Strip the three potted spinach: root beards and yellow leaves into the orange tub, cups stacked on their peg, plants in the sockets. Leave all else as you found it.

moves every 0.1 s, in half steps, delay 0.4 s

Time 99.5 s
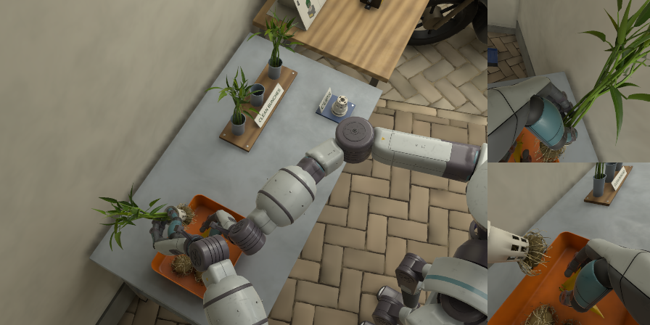C564 R467886374438575478514539591035t522532653i530588655m506585654e585823429 L442845374478541589569442544020t521464653i534426654m509423654e532820241

Ri500499500
hold
hold
Lt505468488
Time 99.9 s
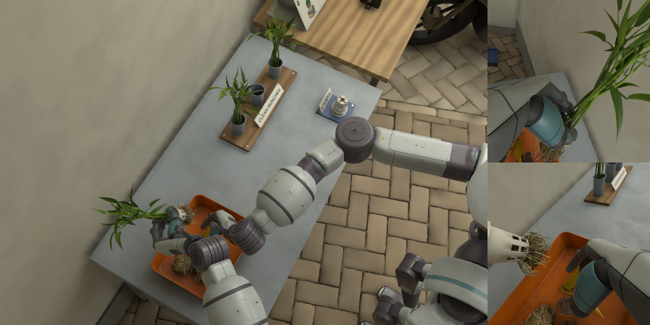C564 R467886374438575478514539591060t522518653i530600655m506598654e585823429 L442845374478541589569442544020t521464653i534426654m509423654e532820241

hold
R502490499 L500498504502500495500
R503480501 L498494510506498488500
R504464500497500504500 L495490518511498481500
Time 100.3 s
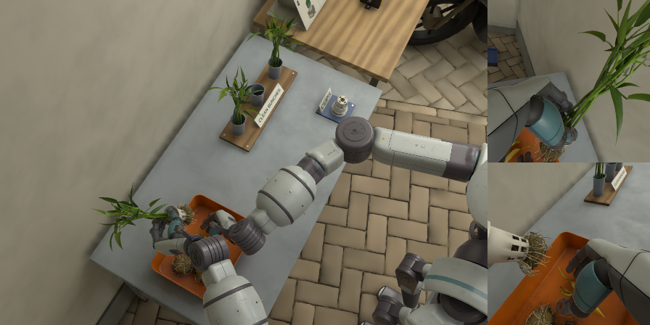C564 R467886374438575478514539591060t522518653i530599655m506598654e585823429 L442845374478541589569442544020t522464653i534426654m509423654e532820241

R507452501495498504500t500499500i500501500m500501500 L496488524515498475500
R512440503493496508500t500495500i500504500m500505500 L494488525519496471500
R518432509489496510500t500492500i500508500m500508500 L495490522522496467500
R527432514485496514500t500489500i500510500m500510500 L498492519522496467500e491502518
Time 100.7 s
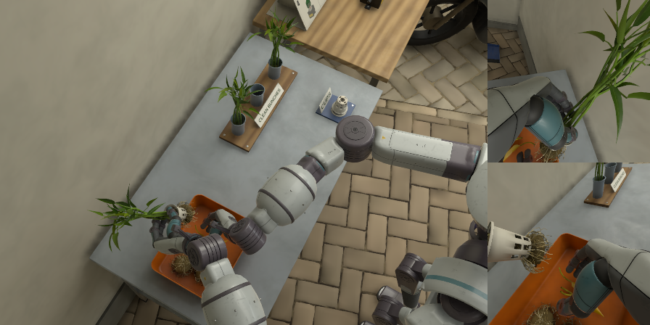C564 R467883374438575477514539591060t522518653i530599655m506598654e585822430 L442845375479540589565438543020t522464653i534426654m509423654e531820242

R529434519482496518500t500490500i500509500m500510500 L499492516522498467500e494502514
R535438525480494519500m500506500 L503494510524498466500e497506508
R536440534478494519500 L505498506525498468500
R540448541479494521500 L512502501525500468500
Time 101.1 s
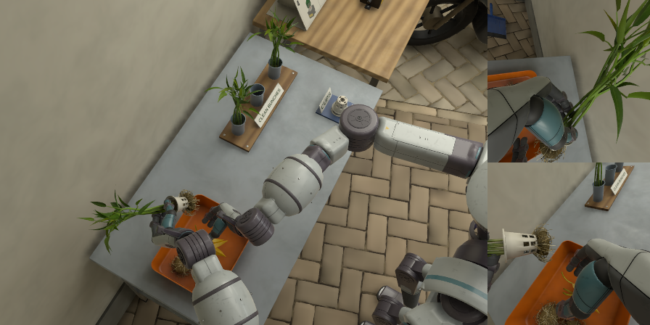C564 R470870374434569472509545589072t522512654i530605655m506604654e587818437 L441842380485531594549420534020t522464653i534426654m509423654e529822247

R542452546477496522500 L517502498525500468500
R543456552477496522500 L522502494527500469500
R542458555478496524500 L528508489527502469500
R540458554480496523500 L534510483527502469500
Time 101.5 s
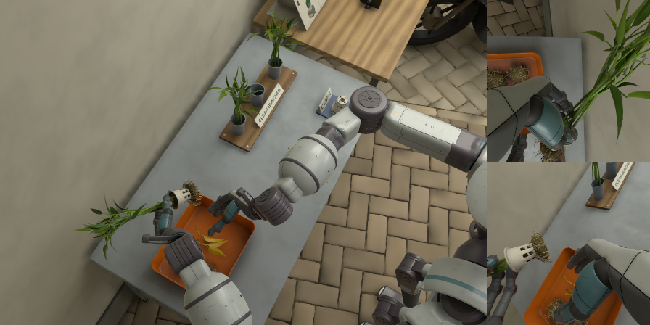C564 R477857380426555461499557582088t522504653i530612655m506612654e596817453 L442841382489518598528406520020t522464653i534426654m509423654e528823248

R534458548481496520500 L541510480525504470500
R525456539483496519500 L542510477524504473500
R518460529487498515500 L542512477523504478500
R510468520492498511500 L535510481516504483500e519504471
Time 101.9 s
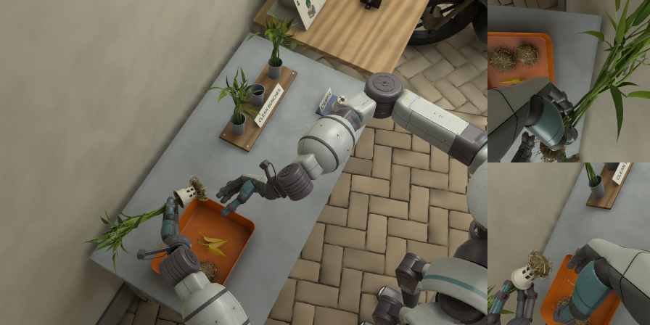C564 R486847390420536452487568572088t522504653i530612655m506612654e610822470 L447841381492502600506400502020t522464653i534426654m509423654e531827246

R504476509495498507500 L525508488510504488500
R501488502 L513502494506502495500
hold
L500500500500502500500
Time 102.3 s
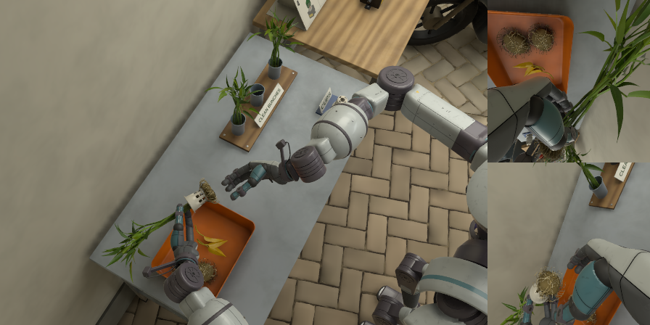C564 R491838397417521448478573565088t522504653i530612655m506612654e622826480 L455843377492487599488402486020t522464653i534426654m509423654e536830238

hold
hold
R491496500501502497500
R481492498504502494500
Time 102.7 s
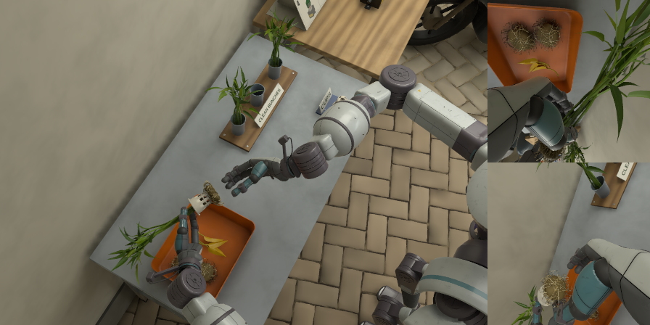C564 R491835398417518447475573563088t522504653i530612655m506612654e624826481 L458843375493483598484403482020t522464653i534426654m509423654e538830235

R471488494506504490500
R463492491507504488500
R462500485505502491500
R462506481t500501500i499498500m500498500e467486474
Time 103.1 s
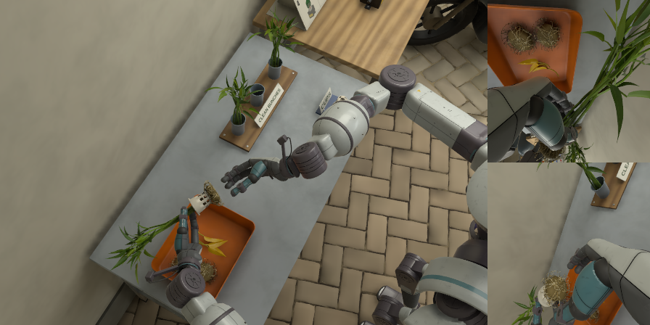C564 R490835398417519448477573564088t522504653i530612655m506612654e624826481 L458843376493484598484403483020t522464653i534426654m509423654e537831236

R472510483t500504500i499495500m500495500
R480506490i500495500
R492504493t500504500i500495500m500501500
R496500497t500504500i500495500
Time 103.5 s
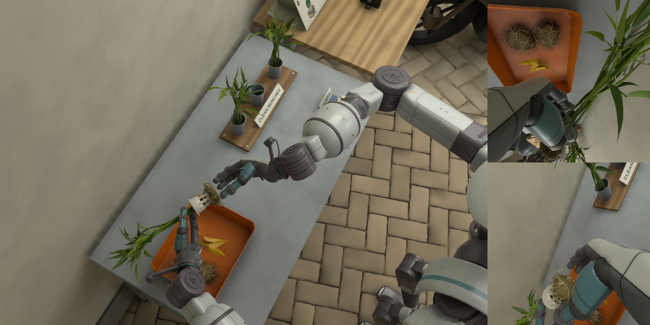C564 R482835396418527450482572567088t522504653i530612655m506612654e616821476 L458843375493484598484403483020t522464653i534426654m509423654e537830236

Rt500504500i500499500 Lt503468488m499513495
Rt500504500i500501500
Rt500504500
Rt500504500
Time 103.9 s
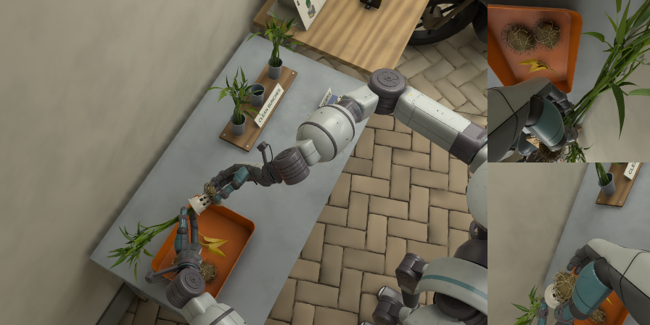C564 R479836393418526450482572567080t522508653i530607655m506609654e612820473 L458843375493484598484403483020t523464653i534426654m509423653e537830236

Rt499504500
hold
Rt500499500
Rt501509499i500492500m500496500
Rt501520498i500485500m500492500
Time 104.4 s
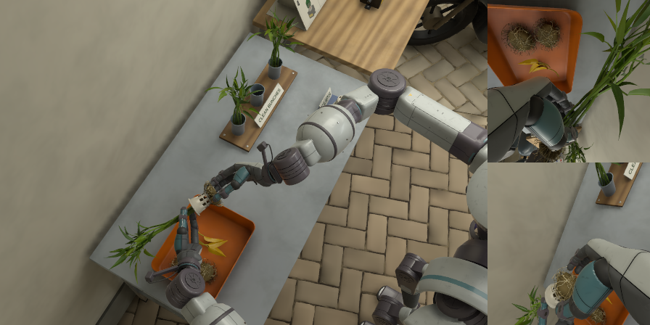C564 R479836394418526450482572567076t522513653i530608654m506611654e612820472 L458843375494484598484403483020t523464653i534425654m509423654e537830236

Rt502528496i500480499m500490499
hold
R505498502t502528495i499479498m500490499
R509498505
R511496508
R511494508
R513494509 L496500495500498500500
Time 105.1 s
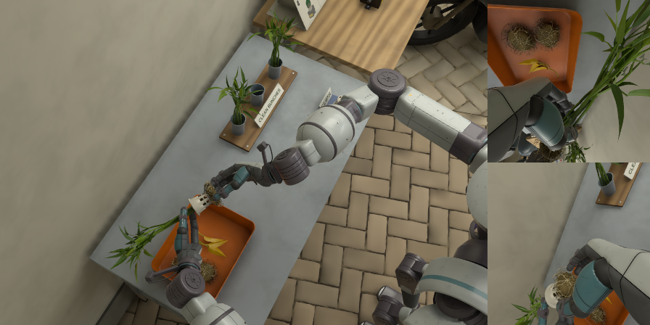C564 R479836393418526450482572567068t522518653i530605655m506607654e612820472 L458843375493484598484403483020t522464653i534425654m509423654e537830236

R516494510 L495502494
R516494510
R514496506502500499500
R524508504503500496500
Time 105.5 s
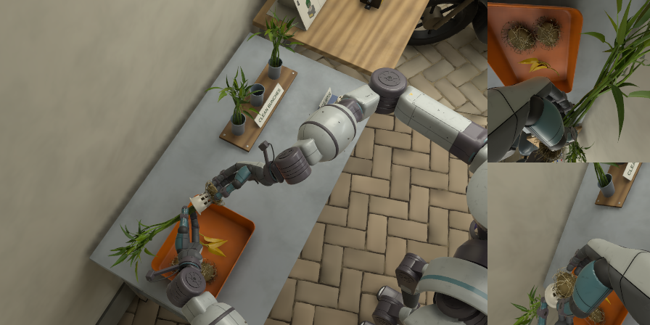C564 R480835394418526450482572567067t522518653i530605655m506607655e614820474 L458843376494484598484403483020t522464653i534426654m509423654e537830236

R533522495504500494500
R532544474508500489500
R521562452512500488500
R506576430515500484500
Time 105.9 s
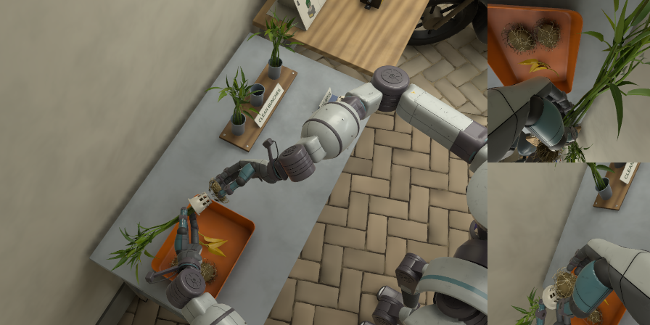C564 R483834396418527450483572567067t522518653i530605655m506607655e615820475 L458843375493484598484403483020t522464653i534425654m509423654e538830236

R495582420516500479500
R481578416518500478500
R473574417518502478500e422494409
R465576424518502478500
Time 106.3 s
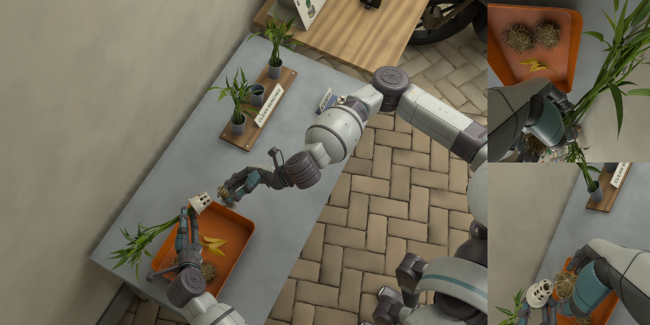C564 R489843391420534452487569571067t522518653i530605655m506607655e615821474 L458843375493484598484403483020t522464653i534425654m509423654e538830236

R461578434517502481500
R467580454515500484500 Lt502468488m499513495
R477576476510500488500t501520497i500484499m500493499
R489560492505500493500t500507500i500495500m500498500
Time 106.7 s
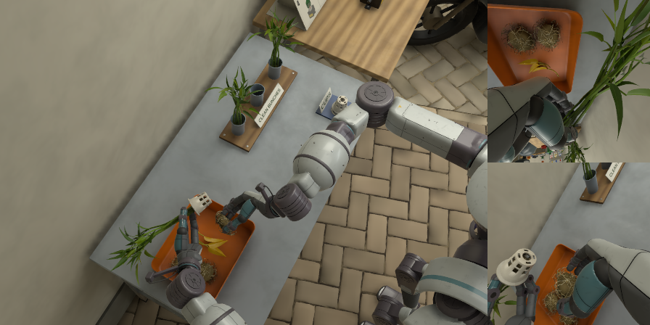C564 R486860375426551457497562579067t522518653i530605655m506607655e601822459 L458843375493484598484403483020t522464653i534425654m509423654e538830236

R497540499t500499500i500501500m500501500
R501518502
Ri500501500m500501500
Rt500501500m500501500
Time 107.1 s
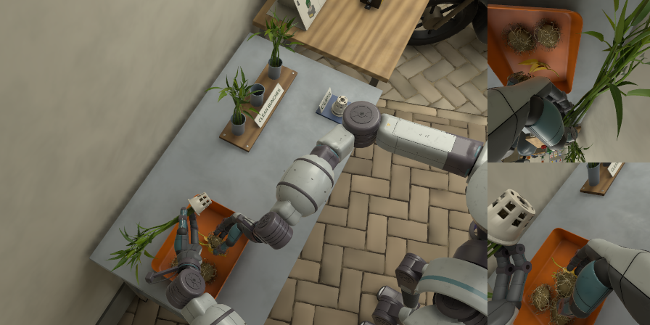C564 R479877365433564463504553585067t522518653i530605655m505607655e591825443 L457843375493484598484403483020t522464653i534425654m509423654e538831236

Rt500498500i500502500m500503500
R500500500t500492500i500506500m500506500
Rt500485500i500511500m500509500
Rt500489500i500507500m500506500
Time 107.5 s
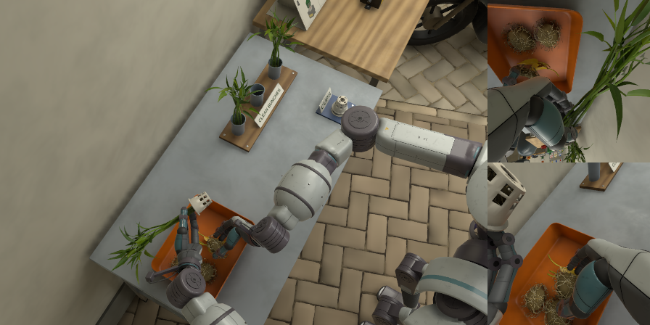C564 R479882365433565464505553585073t522515653i530607655m505609655e591827441 L458843375493484598484403483020t522464653i534426654m509423654e538830236

Rt500495500i500501500m500502500
Ri500497500m500499500
Ri500497500m500498500
Ri500498500m500497500
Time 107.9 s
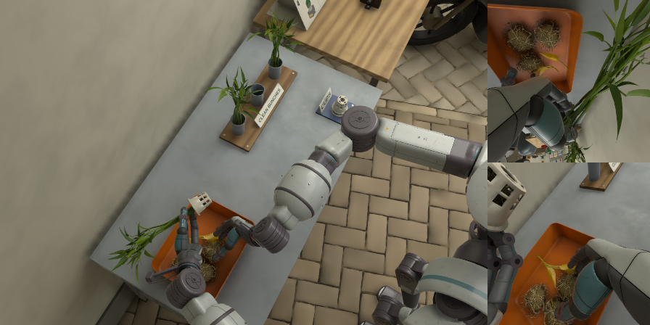C564 R479882365433565464505553585092t521505654i530616655m505617655e591827441 L458843375493484598484403483020t522464653i534426654m509423654e538831236

R501490502m500497500
R502474504
R502452513498500505500
R503434525495498509500t500498500
R508422543492496515500t500502500i500497500m500497500
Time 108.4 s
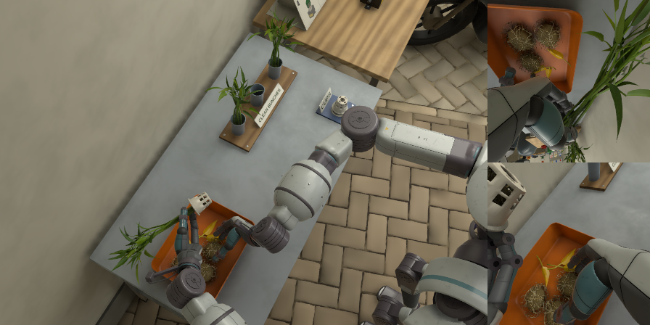C564 R479882365433565464505553585091t521503654i530614655m505615655e591827442 L458843375493484598484403483020t522464653i534426654m509423654e538831236

R512416556488494521500t500506500i500493500m500493500
R516418565485492525500t500510500i500491500m500490500
R516418570483492528500t500510500i500490500m500489500
R514422571484494530500t500510500i500490500m500494500
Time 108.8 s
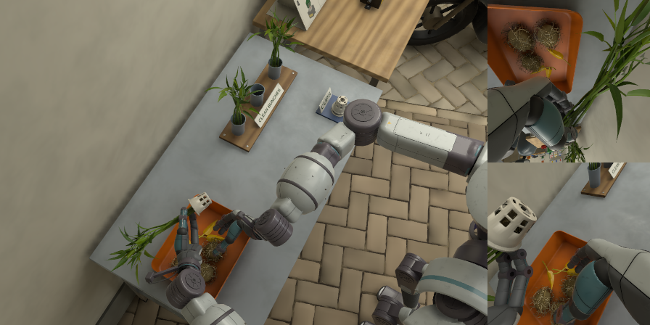C564 R479871368431561462502554584092t521502654i530613655m505614655e592823445 L458843375493484598484403483020t522464653i534426654m509423654e538831236

R512424570485494529500t500508500i500495500m500495500
R506430564486496527500t500502500i500497500m500496500
R502440555489496523500t500502500
R499454538493498517500i500497500e535500532
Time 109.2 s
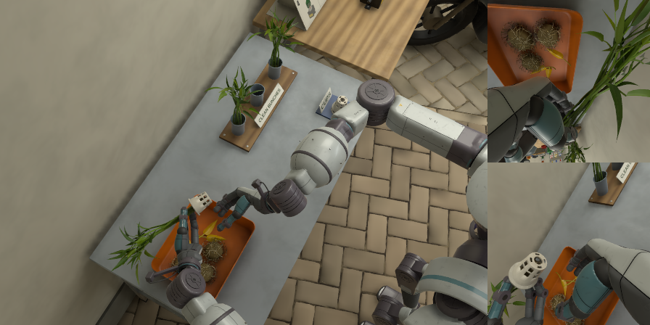C564 R482854382423544453488562578070t522512654i530602655m505602655e603821462 L458843375493484598484403483020t522464653i534426654m509423654e538831236

R497466526496500511500t500512499i500491499m500496499e520492519
R495480513496500506500t500501500i500499500m500499500
R498494505i500503500
hold
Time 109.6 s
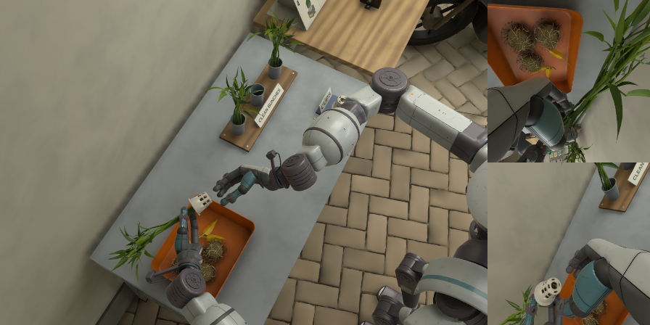C564 R483839394419526448474564572060t522517654i530598655m505598655e615822475 L458843375493484598484403483020t522464653i534426654m509423654e538831236

Ri500502500m500501500
hold
R491502495
R481506489
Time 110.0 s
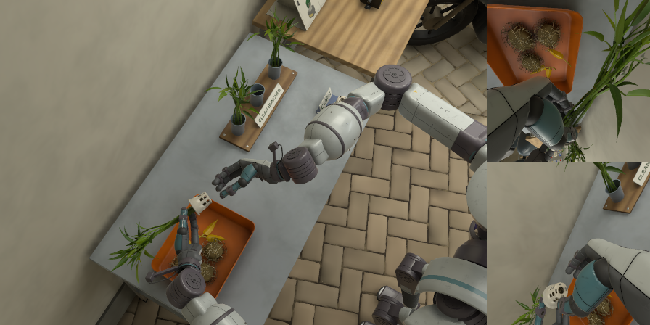C564 R483835396418522447472565571057t521519654i530597655m505597655e618821478 L458843375493484598484403483020t522464653i534426654m509423654e538830236

R468512480
R458514474
R455514471
R457512472t500501500m500499500
R467510478502500499500t500505500i500496500m500496500
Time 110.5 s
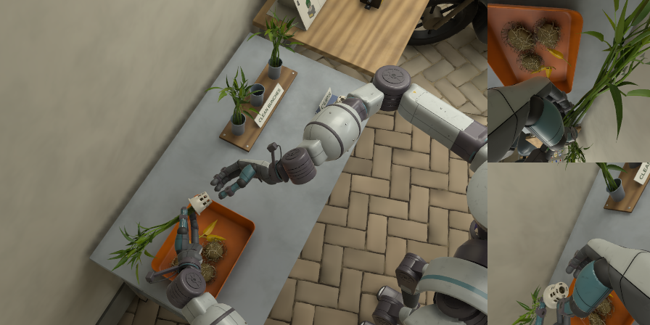C564 R481836396418522447472565571058t521519654i530597655m505597655e617822476 L458843375493484598484403483020t522464653i534426654m509423654e538830236

R476506483t500506500i500495500m500495500
R486502489500500500500i500495500m500494500
Rt500505500i500495500m500494500
Rt500504500i500495500m500494500
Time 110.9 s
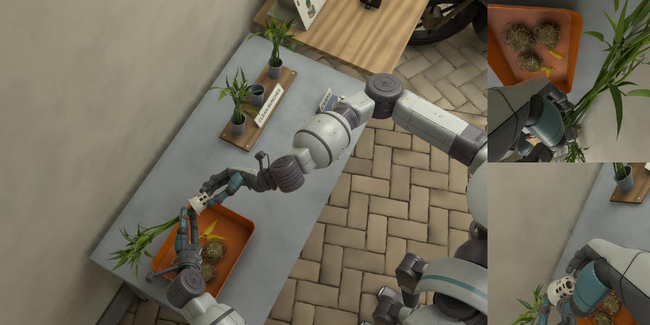C564 R472839390418522447472565571058t521519654i530597655m505597655e610823469 L458843375493484598484403483020t522464653i534426654m509423654e538830236

Rt500505500i500495500m500494500
Rt500505500i500499500m500494500
Rt500502500i500499500m500499500
Rt501513497i500492498m500497498
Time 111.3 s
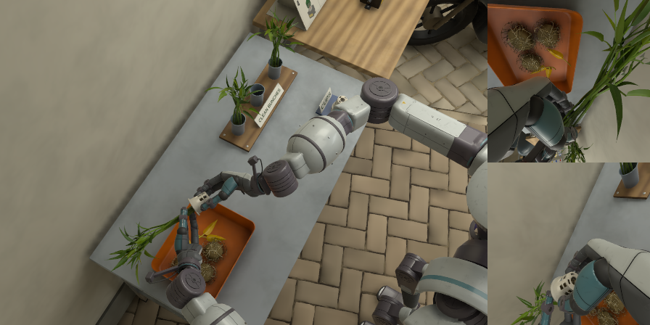C564 R469840388418522447472565571045t522525654i530591655m506590655e607824466 L458843375493484598484403483020t522464653i534426654m509423654e538830236

Rt502524494i500484497m501493497
Rt502530491i500480495m501490496
R501500502t502528492
R504498503t502529491i499480494m500488496
R506498504
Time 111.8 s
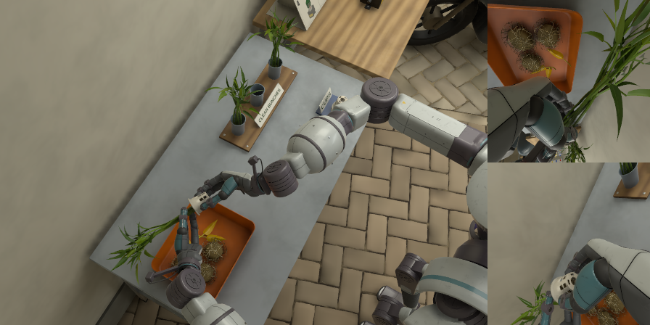C564 R469840388418522447472565571039t522528654i530589655m505586655e607824466 L458843375493484598484403483020t522464653i534426654m509423654e538830236

R507498505
R508498507
R508498507
R508496507
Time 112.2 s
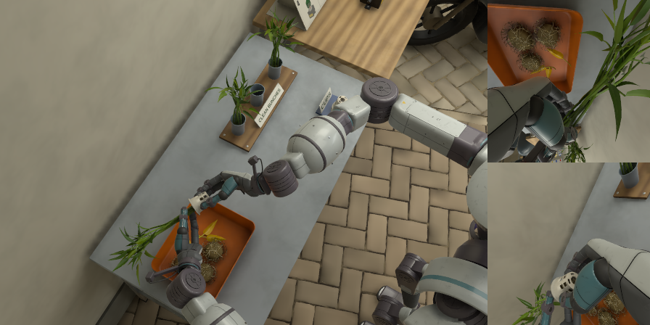C564 R469840388418522447472565571035t522531653i530587654m506585654e607824466 L458843375493484598484403483020t522464653i534426654m509423654e538830236

R511496508
R511496508
R512496510
R517494512e512490516
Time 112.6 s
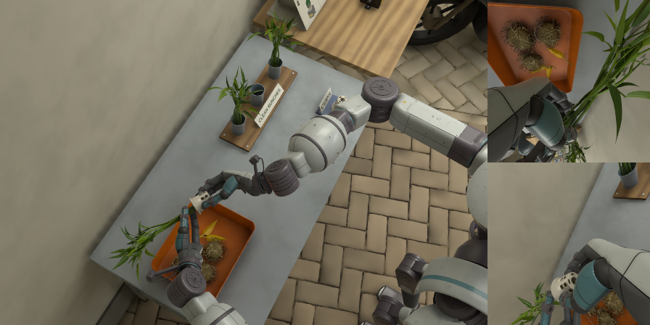C564 R470840388418522447472565571034t521531653i530586654m505585654e608824467 L458843376493484598484403483020t521464653i534426654m509423654e537830236

R522494514
R535492523
R546488531
R546488531
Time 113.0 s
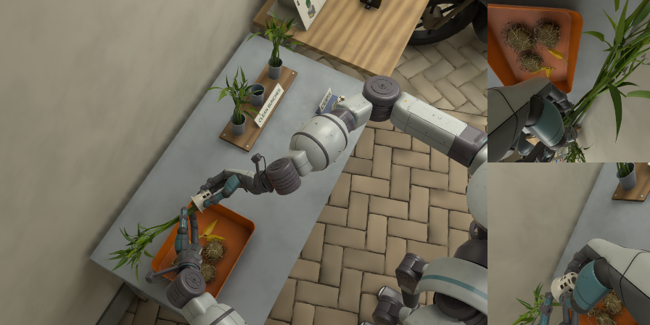C564 R472839390418522447472565571034t521531653i530586654m505585654e610823469 L458843375493484598484403483020t521464653i534426654m509422654e538830236

R535490523
R520496513
R506498504
hold
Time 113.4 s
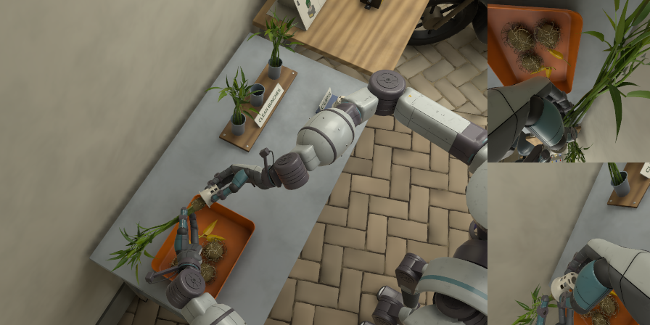C564 R478837394418522448472565571034t521531653i530586654m505585654e614822474 L458843375493484598484403483020t521464653i534426654m509422654e538831236

R500500500
hold
hold
R503500501 L503504505498502505500
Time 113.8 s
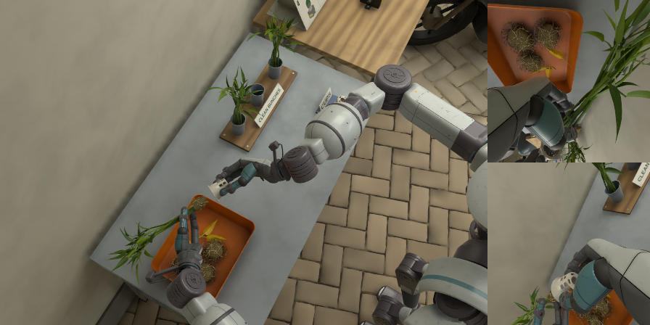C564 R483836397418522447472565571034t521531653i530586654m505585654e619822478 L458843375493484598484403483020t521464653i534426654m509422654e538831236

R504500503 L503508512497506512500
R508500507 L508512521494510521500
R512500512502498499500 L511514528493512526500
R519500517504498498500 L519516535491514531500
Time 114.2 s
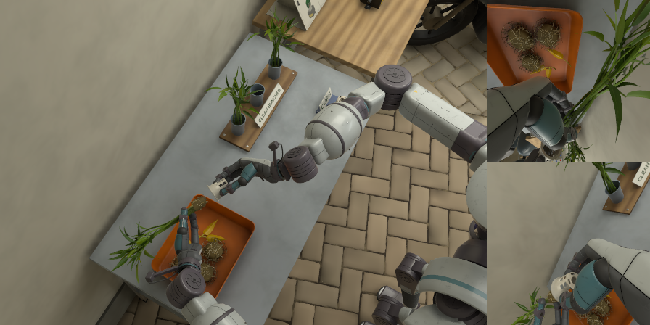C564 R483836397418522447472565571034t521531653i530586654m505585654e619822478 L458843375493484598484403483020t521464653i534426654m509422654e538831236

R525500524504496498500e527486523 L526516541492514535500
R533504531505496496500e534482528 L533514544491512537500
R538504537506496495500 L536514547491510537500
R543504543509494496500 L542512551491510537500
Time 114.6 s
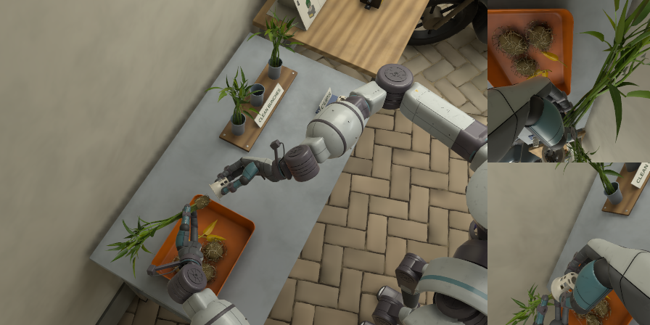C564 R485836398418523447472564571034t521531653i530586654m505585654e620822479 L459846379501487599496401487020t521464653i534426654m509422654e536832238

R548504548509492496500 L549510554493510537500
R553506554510492493500t504528492 L555508558493510537500e491498513
R560506560514490491500e570468544 L561506562493508537500
R565506566515490490500e576464543 L565502566494506538500
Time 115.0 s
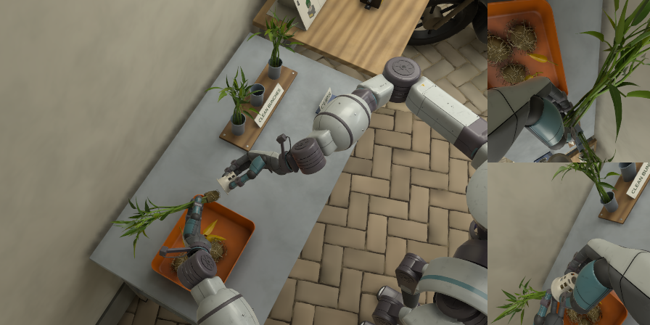C564 R491837404420526446472563573034t521531653i530586654m505585654e627819485 L466849388512495599520402492020t521464653i534426654m509422654e535833241

R572504570517488489500e582466540 L572502572494504538500
R577506572519488489500e588466540 L577502576494504538500
R579506575519486489500e596466538 L579500580494502538500
R580504577521486488500e593466531 L580498581495500536500
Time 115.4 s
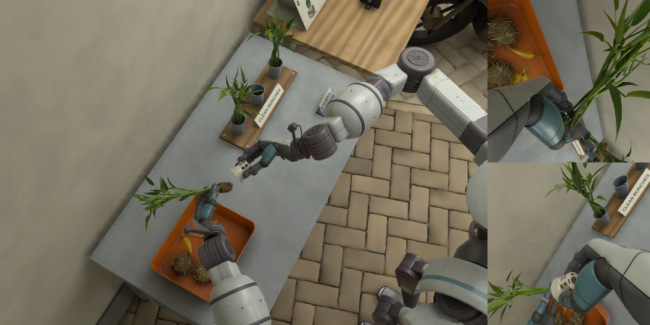C564 R502838415424534444470558576034t522531653i530586654m505584654e639815493 L477852399519504598545411495020t521464653i534426654m509422654e533833244

R580504577523486487500e593466526 L580494583495498536500
R581504576523486484500e594466524 L580496583496498533500
R582504573523484484500e587470515 L579492586496496533500
R580502574523484484500t501528491m501490497e586472512 L578494587495494531500
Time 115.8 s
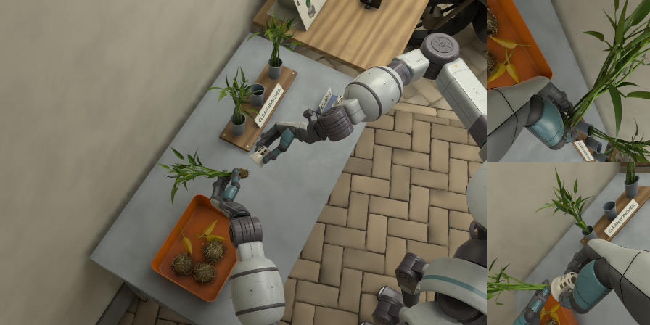C564 R520840431433548443467550580034t523531653i530586654m505584654e662807503 L494852416519514597570428497020t521464653i534426654m509422654e530838255

R580502573524486486500e587474509 L576490592496492529500e505574620
R582504573525486483500 L572494594495490527500t504467488i496516495e518586634
R581504572527484482500 L569492597493488528500e519568640
R580506573529484482500 L563492598493486526500e515540646
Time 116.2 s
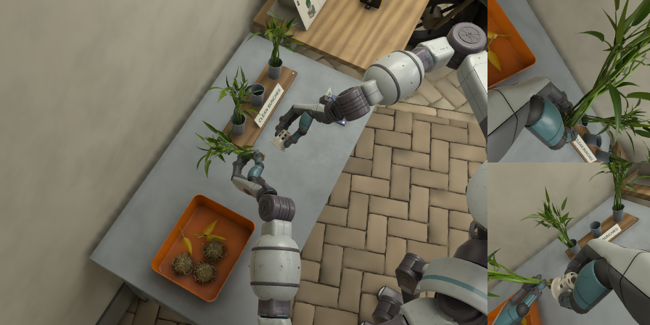C564 R535841445443561446464541584034t523531653i530586654m505584654e677802506 L508852431514521597583444500020t521464653i534426654m509422654e528846267

R580508573529486482500 L557494604492484524500e515524650
R578512573529486482500 L548496608491482522500e520512655
R577516572528484480500 L538496610488480521500e539518659
R575524572528484480500 L524498613485478520500e555522660
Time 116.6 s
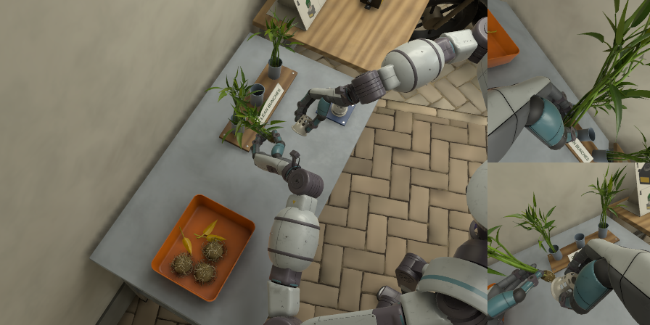C564 R553842460455576452458530586034t522531653i530586654m506584654e694797507 L523850450503526596592462507020t522464653i532425655m509423654e530860293

R572530574528486480500 L510502613485476519500e557504655
R565540575529488482500 L490506612485474514500e548478646
R558544574527488482500 L471504610484472512500e545458638
R553556572524490482500 L454512602482472509500e546452627
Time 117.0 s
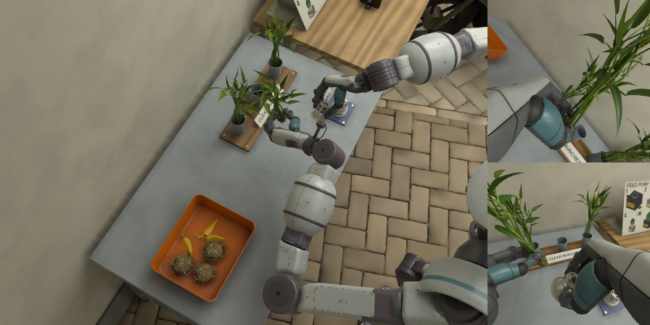C564 R570845475470589465452518586034t522531653i530586654m506584654e709796506 L532849471487532594595478520020t522464653i532425655m509423654e534864324

R546558571521490483500 L443512592483472506500e545444616
R535558563516492488500 L437514577483476502500e530428594
R528550553514494491500 L440512560487480500500e514414575
R519538535510496493500 L449506538491486500500e503420552
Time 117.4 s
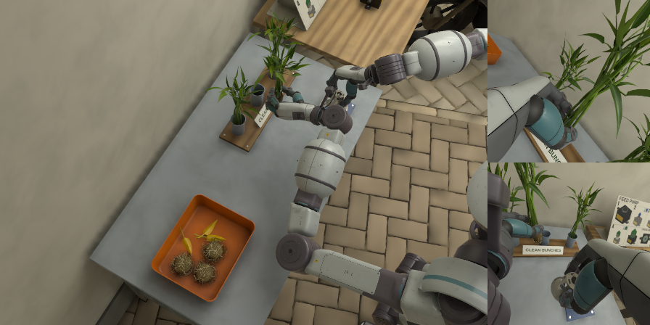C564 R586855493487598483445507583034t522531653i530586654m506584654e721798504 L529850496466540585591492540020t522464653i532425655m509423654e547858360

R511524523 L463504520493492499500e500440531
R503510512 L478502506e496464515
R502504504 L492502502t503468487i499516494m499514494e499488507
L497502499500500500500
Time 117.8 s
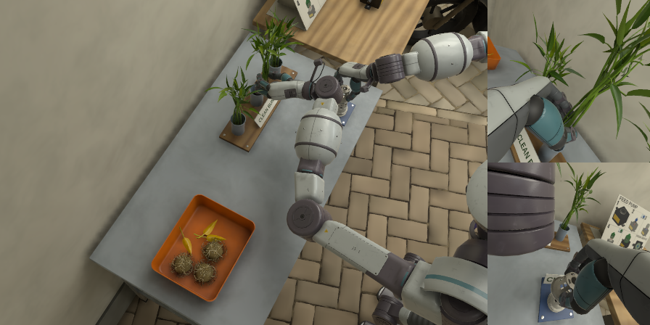C564 R593865505496600493441504581034t522531653i530586654m506584654e725800503 L518853510454547575585498553020t522464653i532425655m509423654e551847374

L500500500
hold
R499500498 L502502499
R501512497 L505514496e495492498
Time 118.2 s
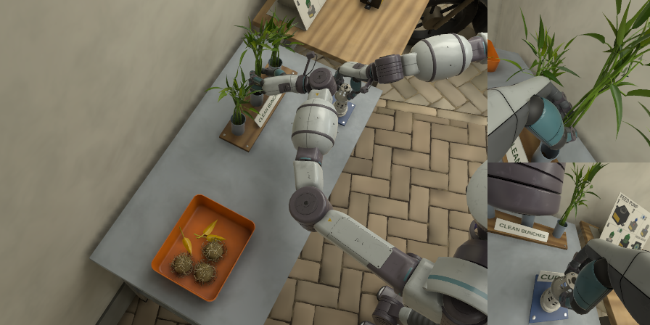C564 R594868509498600495441503581034t522531653i530586654m506584654e726801503 L514854513451549572583500556020t522464653i532425655m509423654e551839378

R504524498 L508528494e491488495
R504534498 L506540495e494496496
R502536499 L504550498
R500538500 L500554500
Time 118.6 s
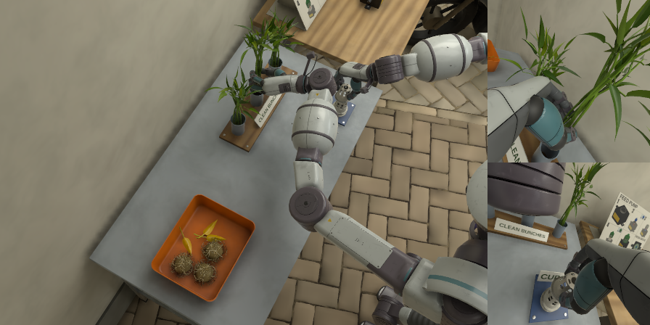C564 R594869508497600495441502581034t522531653i530586654m506584654e726801503 L514854513451549572583500556020t521464652i533425655m509423654e551839378

R498536501t501521494i500485496m500492497 L500552500t502475492i498512496m500511496
R500532500t500507499i500495499m500497499 L500544500t500491498i499504499m500504499
R499524498t501500500i500501500m500501500 L500534500t500501500i500499500m499500500e506510499
R502516499t500501500 L502520499m499499500
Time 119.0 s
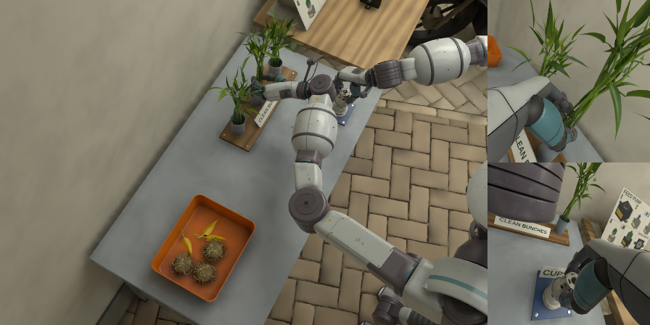C564 R595875508498600495441503581034t522531653i530586654m506584654e726802503 L515863512451549572583500556020t521464652i533425655m509423654e550839377

R500508500t500501499i500501500m500501500 Li500499500
Rt500501499i500501500m500501500 Lt500499500i500499500m500499500
R500502500t500499500i500503500m500503500 Lt500502499i500497499m500497499
Rt500495500i499507500m500508500 Lt500505499i500491499m500493499
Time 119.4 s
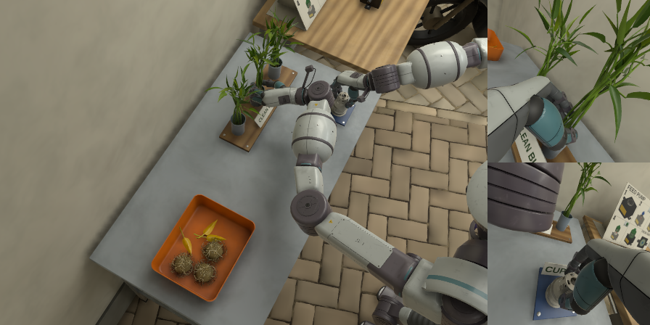C564 R595881508497600495441502581039t522528653i530588654m506585654e725804503 L515871512451549572583500556024t521467653i533424655m509421655e552844377

Rt499490500i499511500m500512500 Lt500509500i500487500m500490500
Lt500510501i500487501m500489501
R500498500t500499500i500499500m501500500 Lt500502501i500497500m500498500
R500486500t500499500i500499500m501500500 L506496490t500502501i500498500m500498500
